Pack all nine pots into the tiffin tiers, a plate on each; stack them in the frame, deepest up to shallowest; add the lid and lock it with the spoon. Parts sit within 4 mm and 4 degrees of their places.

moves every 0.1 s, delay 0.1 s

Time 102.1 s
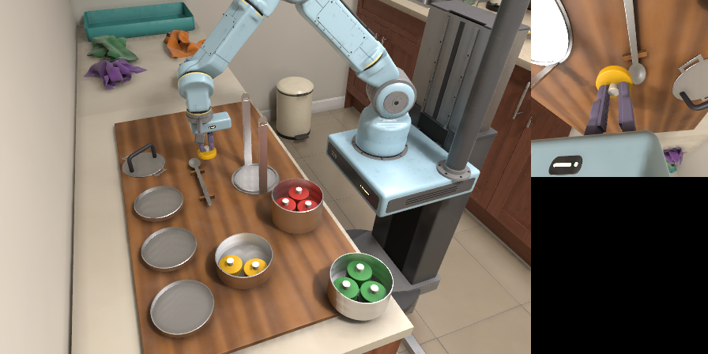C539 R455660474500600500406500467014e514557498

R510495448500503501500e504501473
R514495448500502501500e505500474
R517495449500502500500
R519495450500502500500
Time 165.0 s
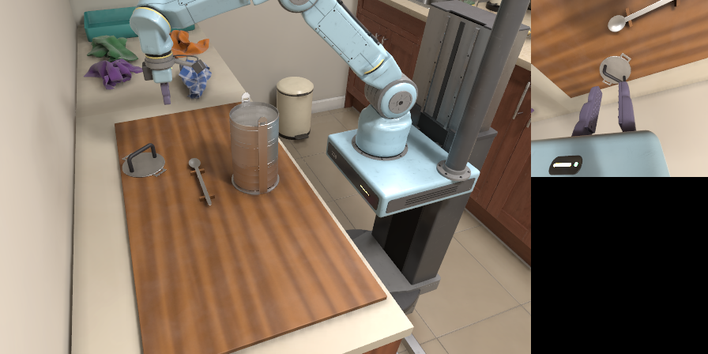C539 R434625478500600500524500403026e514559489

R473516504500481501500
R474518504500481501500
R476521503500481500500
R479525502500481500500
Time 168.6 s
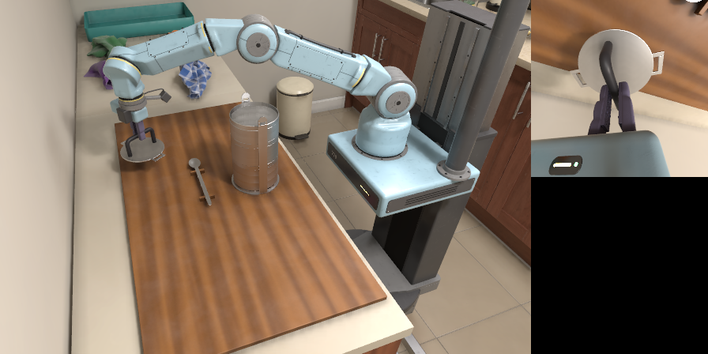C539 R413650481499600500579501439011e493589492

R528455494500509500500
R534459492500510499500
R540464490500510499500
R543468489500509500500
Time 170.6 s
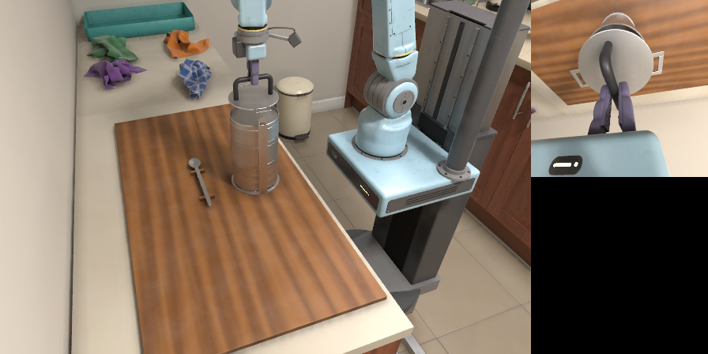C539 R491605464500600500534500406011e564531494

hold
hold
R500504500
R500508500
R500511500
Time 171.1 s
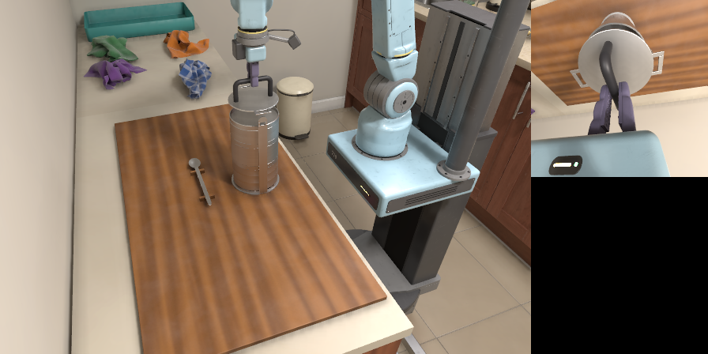C539 R491606463499600500534500406011e564531494

R500513501
R500513500
R500512500
R500510500
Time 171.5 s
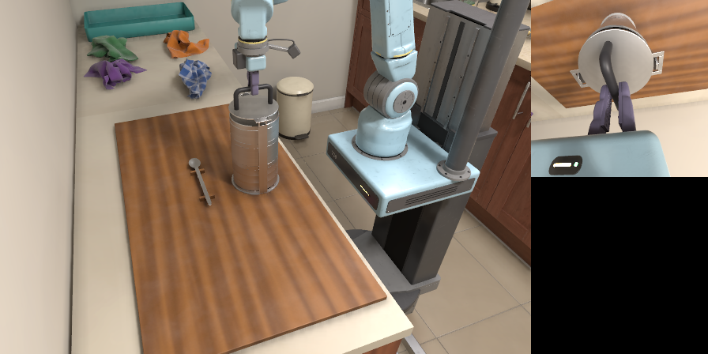C539 R491611464500600500534500406011e562531493

R500507500
R500504500
hold
hold
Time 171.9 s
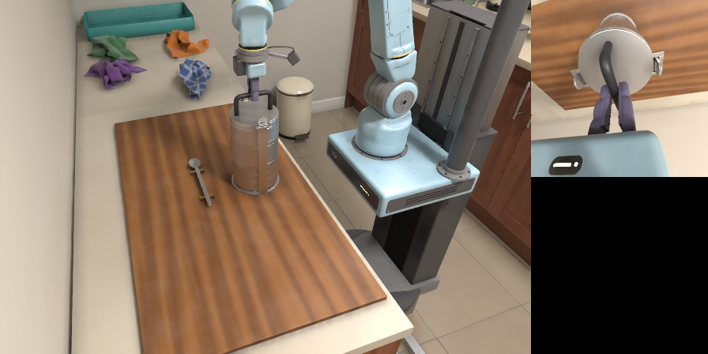C539 R491615463499600500534500406011e561532493

hold
R500500500500500500510
hold
hold
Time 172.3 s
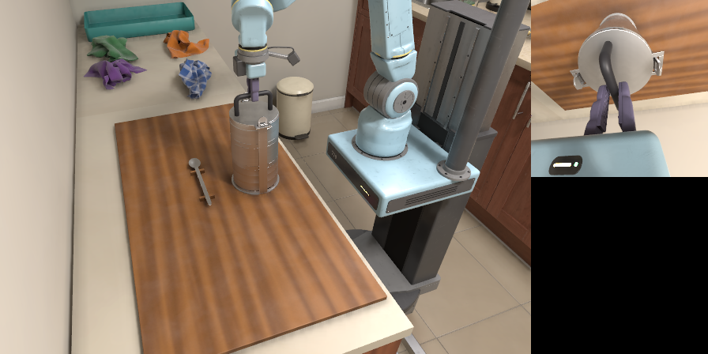C539 R491615463500600500534500406021e561532493

hold
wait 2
R501492499
R501483499
R499476500
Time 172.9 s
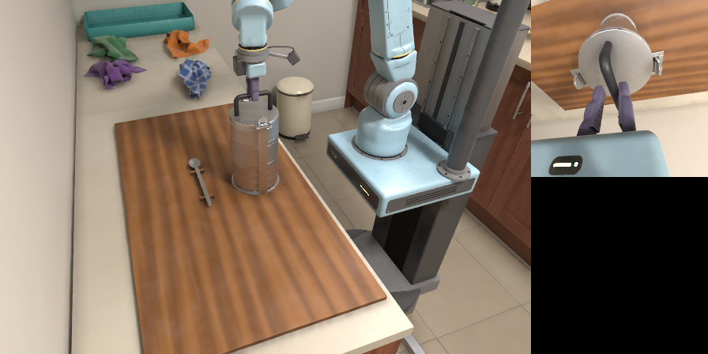C539 R491613463500600500534500406021e561532493

R495475502500498500525
R486483506500495500500
R479494510500492500500
R474505512500487500500
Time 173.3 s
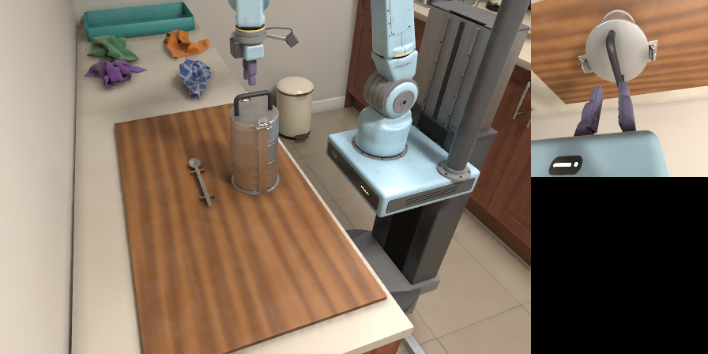C539 R489604464499600500537501407028e562531494

R474511513500484500500
R475515512500482500500
R476517512500482500500
R477517511500482500500
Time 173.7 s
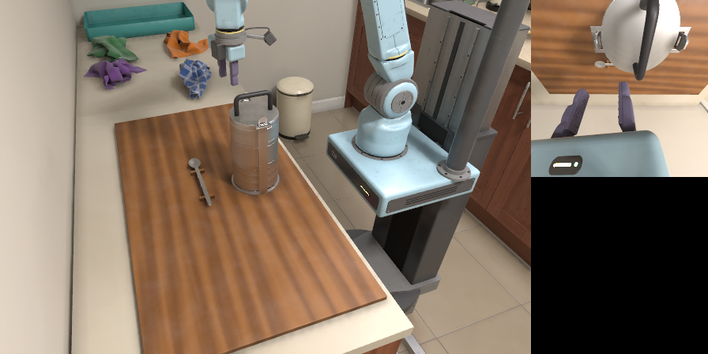C539 R478608470500600500557500418046e553534493

R478518511500482500500
R479520510500482501500
R480521510500482501500
R481522509500482500500
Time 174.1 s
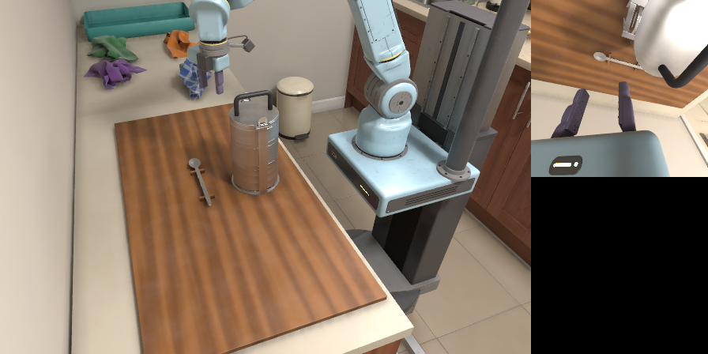C539 R468616474500600500577500437046e543538493

R483523508500482500500
R485525507500482500500
R486526507500482500500
R487527505500482500500
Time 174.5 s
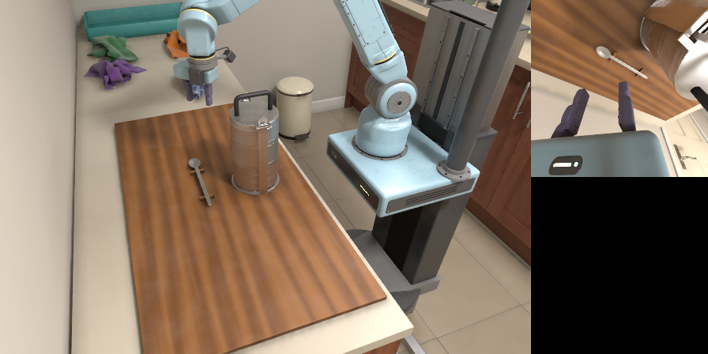C539 R460626478500600500592500460046e534543494

R490528505500482501500
R492529504500482501500
R492530504500482500500
R493529503500482500500
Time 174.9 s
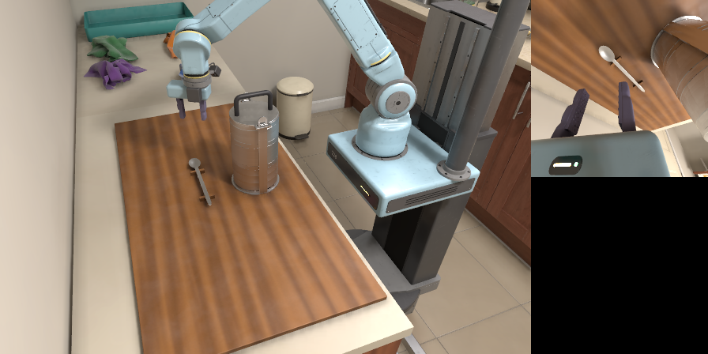C539 R456639480500600501599501487046e526548496

R495530503500482500500
R496530502500482500500
R496531502500483500500
R497534502500484500500
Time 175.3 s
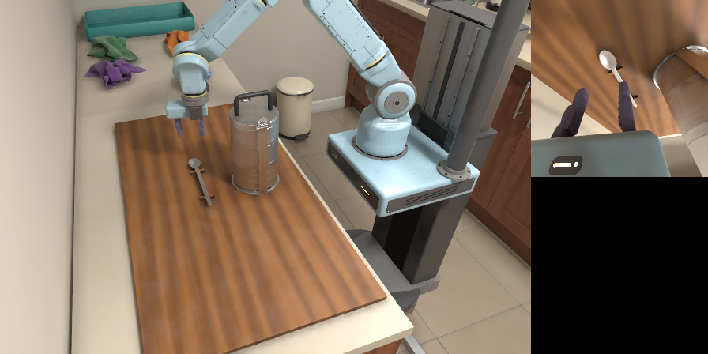C539 R453652481500600501599500515046e518554498

R498535501499487500500
R499529501499492500500
R500520501500496501500
R500509499
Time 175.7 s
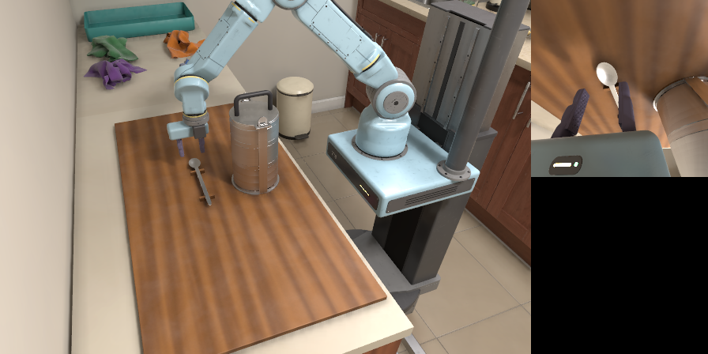C539 R452666482500600500594500533046e511561500

R500503499
hold
hold
R499507500
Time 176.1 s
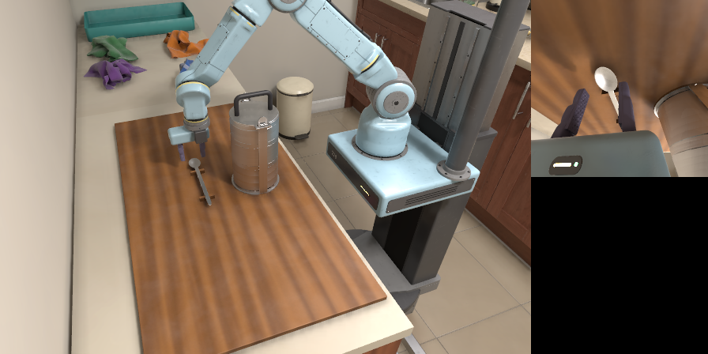C539 R452668481499600500594501535046e510562500

R498515500
R498517500
R499513500
R499507500
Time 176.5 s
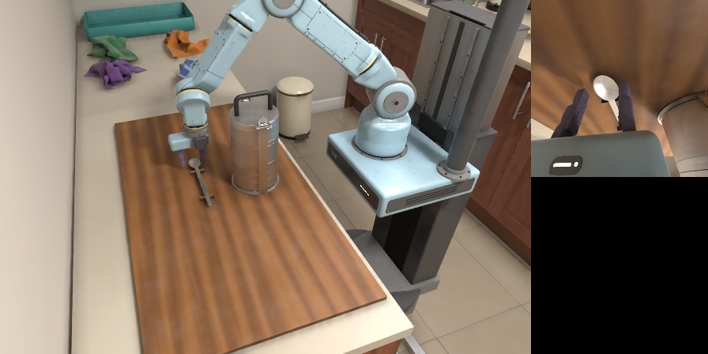C539 R451674481499600500594501534046e507566499

hold
R500500500
R500500500500500500460
R500500500500500500460
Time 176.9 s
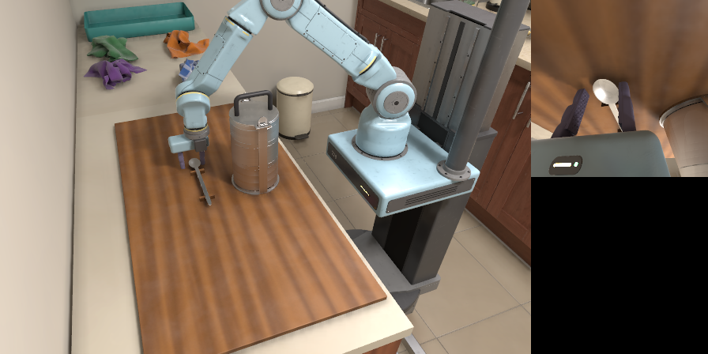C539 R451675481499600500594501534046e506566499

R500500500500500500460
R500500500500500500462
R500500500
hold
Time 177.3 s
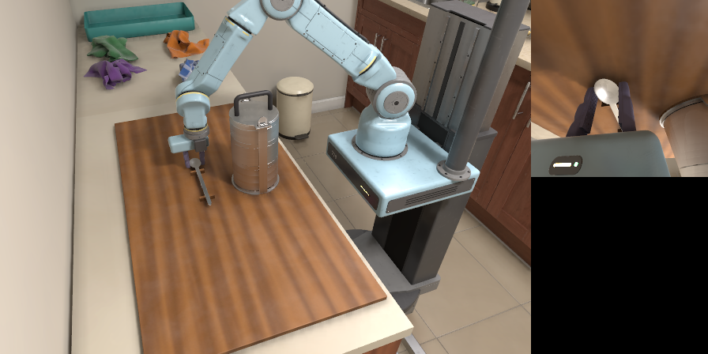C539 R451675481499600500594501534031e506566499

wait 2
R500491500
R500480500
R501465501
R502455503
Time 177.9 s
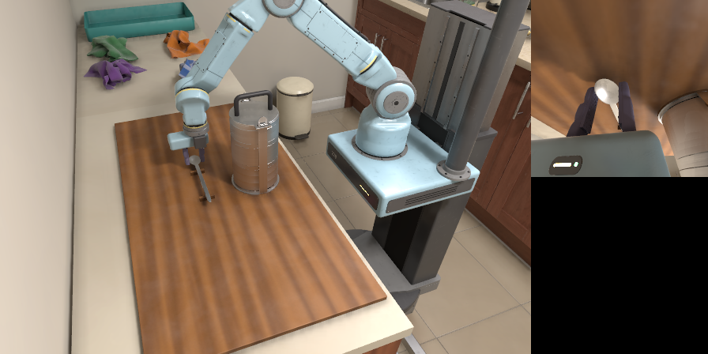C539 R451671481499600500594501535030e508564500

R503448506
R504448509500500499500
R505449514
R507451519
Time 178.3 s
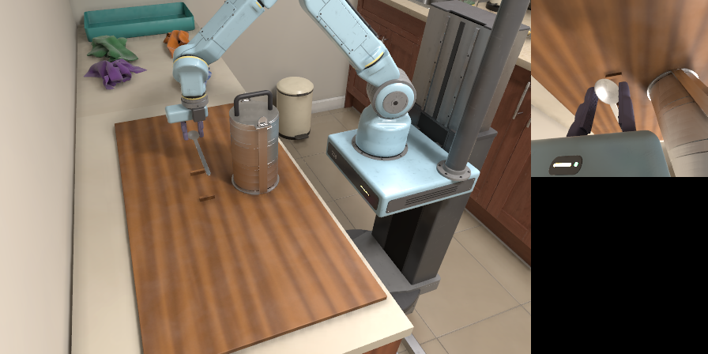C539 R452650484499600500594501534030e518554502

R510453524
R512457529
R514463534
R515466539
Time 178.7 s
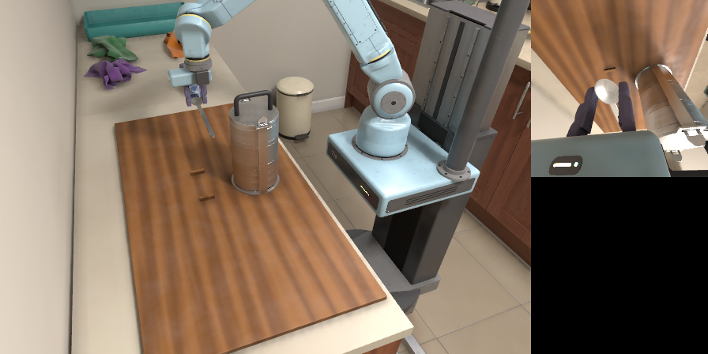C539 R457627496499600500594500534030e533543508

R516470540
R517471542
R518474543
R517479543
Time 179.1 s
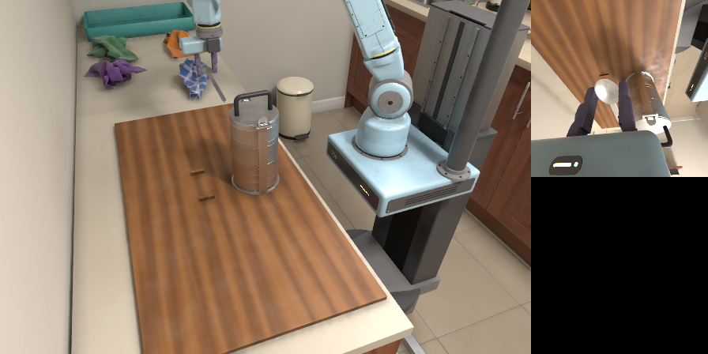C539 R463616511500600500594500534030e541539512

R515492538
R513506532
R509522522
R506532514501500500500
